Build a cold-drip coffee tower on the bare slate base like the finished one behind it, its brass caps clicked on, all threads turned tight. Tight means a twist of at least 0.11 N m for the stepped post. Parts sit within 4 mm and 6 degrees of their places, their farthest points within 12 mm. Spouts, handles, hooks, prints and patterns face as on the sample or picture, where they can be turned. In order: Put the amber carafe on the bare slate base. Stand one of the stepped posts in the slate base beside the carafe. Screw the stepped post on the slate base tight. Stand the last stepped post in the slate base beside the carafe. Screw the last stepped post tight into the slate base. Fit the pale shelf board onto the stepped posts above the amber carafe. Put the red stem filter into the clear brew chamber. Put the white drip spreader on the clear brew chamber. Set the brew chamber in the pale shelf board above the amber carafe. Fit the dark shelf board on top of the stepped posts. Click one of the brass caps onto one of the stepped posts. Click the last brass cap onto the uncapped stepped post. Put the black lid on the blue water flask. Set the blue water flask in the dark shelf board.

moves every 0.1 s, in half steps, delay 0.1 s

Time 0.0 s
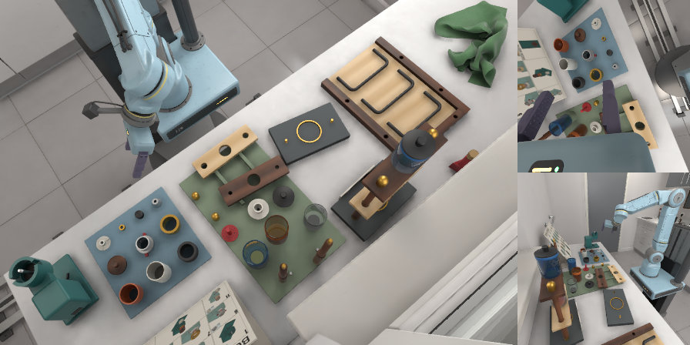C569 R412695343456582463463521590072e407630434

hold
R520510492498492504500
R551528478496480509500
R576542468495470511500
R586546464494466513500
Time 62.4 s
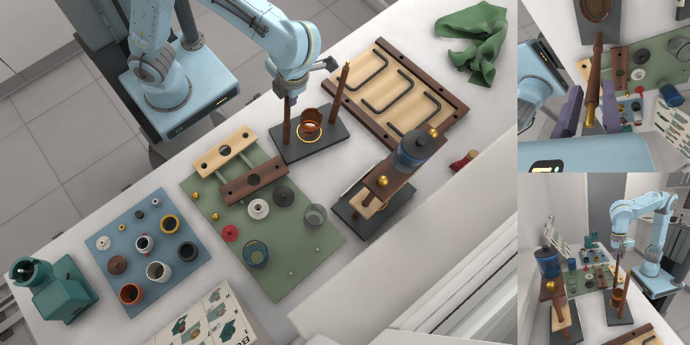C569 R506698372501600500563500423028e440637419

R506500512500394500500
R504500511500394500500
R499500511498394499500
R498500513500392500500
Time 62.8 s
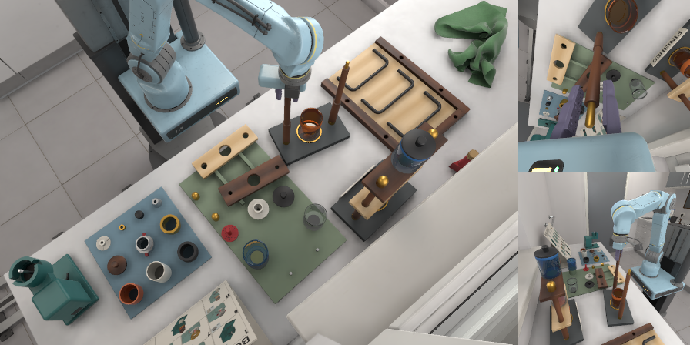C569 R507698375501600501600499491028e439637417

R497500512500394500500
R496502509500394500500
R491500509500396500500
R490500506499398502500
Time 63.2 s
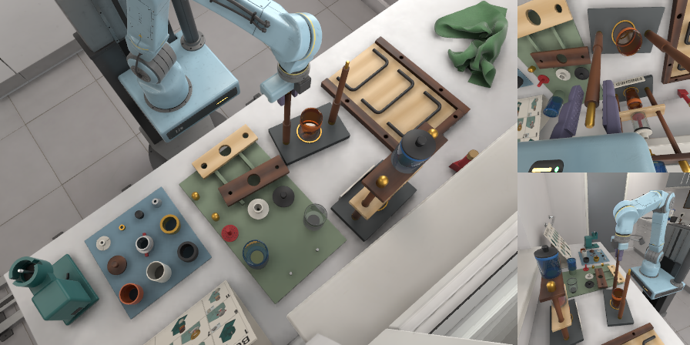C569 R506698377501600501576499566028e436636417

R489500504498400499500
R489500504500400500500
R488500501500398500500
R490500497500398500500
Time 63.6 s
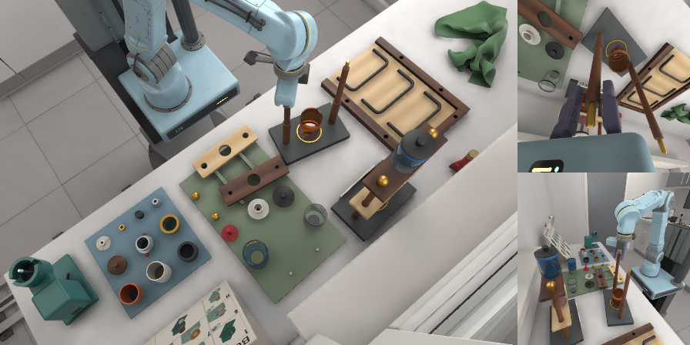C569 R504698378500600500509500600028e433636416

R488500497500402500500
R489500495500402500500
R492500494500402500500
R493500492498404499500
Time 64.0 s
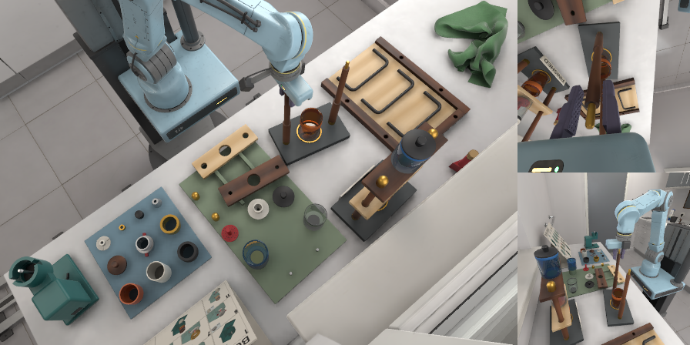C569 R502698378500600500439500579028e431635415

R495500491498402499500
R496500489500402500500
R501500489502404501500
R506500492500402500500
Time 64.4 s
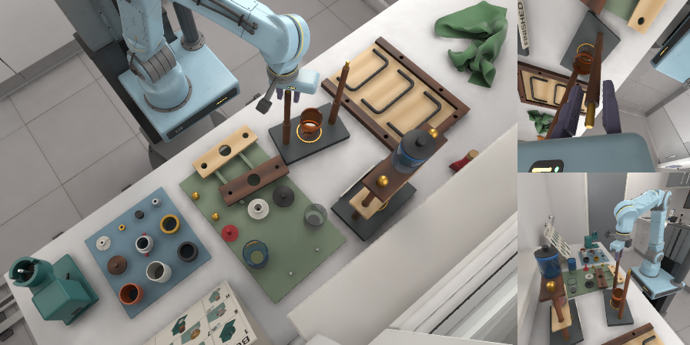C569 R501698376500600500402500518028e430635414

R510500494500418500472
R506500496500456500500
hold
hold
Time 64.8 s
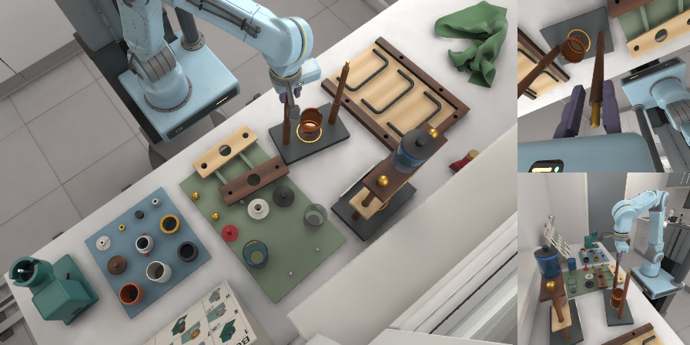C569 R502698374500600500407500463020e431636411

hold
hold
R499500502500518500500
R500504504500556500500
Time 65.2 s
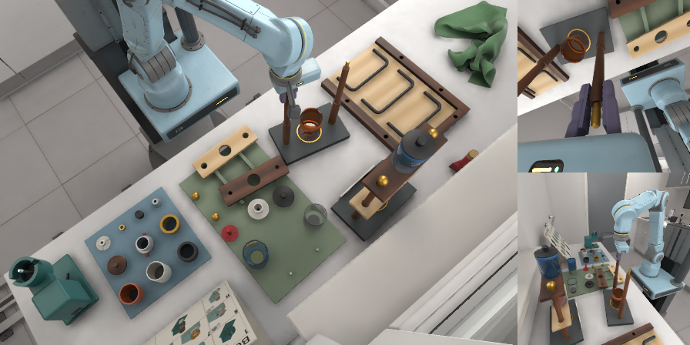C569 R502698374500600500407500463015e431636411

R499506506500586500500
R501506507500598500500
R501506507500600500500
R504506506500602500500
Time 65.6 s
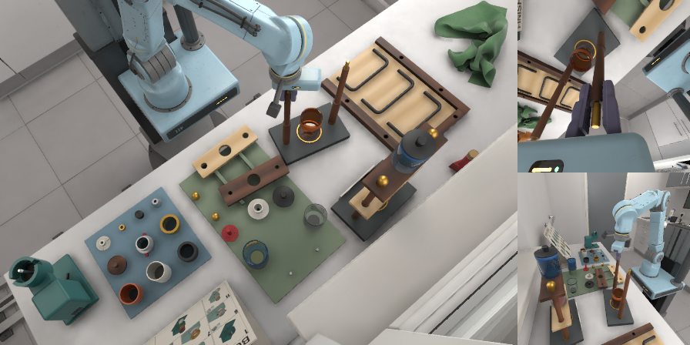C569 R502698376500600500403500526015e431636413

R504506506501604498500
R505506504501602498500
R507506503500602500500
R508504502501602498500
